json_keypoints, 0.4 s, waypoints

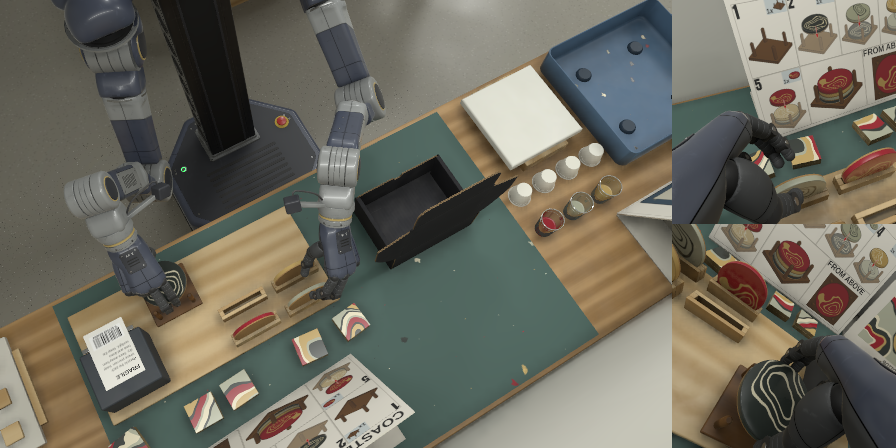R 475 -343 95, 2 1 -100, 100 -1 2, 84, tips 15 -2 125, 24 97 125, 7 97 125, -10 43 56, -22 42 51. L 628 -96 134, -1 -51 -86, -100 -1 1, 29, tips 15 -25 124, 24 -69 125, 7 -69 125, -10 -41 66, -22 -39 59. Base. Camera 888 -237 1211, -29 21 -93, 51 86 3
{"right": {"points": [472.6, -344.5, 214.6, 422.5, -342.0, 93.8, 526.5, -343.4, 95.4], "thumb": [15.3, -1.8, 124.7], "index": [24.0, 97.3, 125.2], "middle": [6.5, 97.1, 125.1], "ring": [-10.3, 43.1, 56.0], "little": [-21.9, 41.7, 50.7]}, "left": {"points": [629.2, -34.9, 237.4, 603.5, -96.1, 134.5, 652.6, -95.8, 133.8], "thumb": [15.0, -24.8, 124.0], "index": [23.8, -68.9, 125.4], "middle": [6.8, -68.9, 125.2], "ring": [-10.1, -40.7, 65.8], "little": [-21.6, -38.7, 59.4]}, "base": [0.0, 0.0, 0.000]}

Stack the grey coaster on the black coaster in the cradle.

{"right": {"points": [473.0, -343.4, 212.8, 429.4, -343.5, 92.4, 518.4, -343.9, 93.1], "thumb": [15.4, 11.4, 125.7], "index": [22.9, 89.4, 126.2], "middle": [6.7, 91.1, 125.1], "ring": [-10.6, 42.6, 55.5], "little": [-21.6, 41.6, 50.7]}, "left": {"points": [630.0, -34.7, 237.1, 605.5, -94.4, 133.1, 654.1, -94.4, 133.0], "thumb": [15.1, -25.3, 124.0], "index": [23.7, -68.7, 125.6], "middle": [6.8, -69.0, 125.2], "ring": [-10.2, -40.7, 66.0], "little": [-21.3, -38.7, 59.5]}, "base": [-0.2, -0.3, 0.000]}
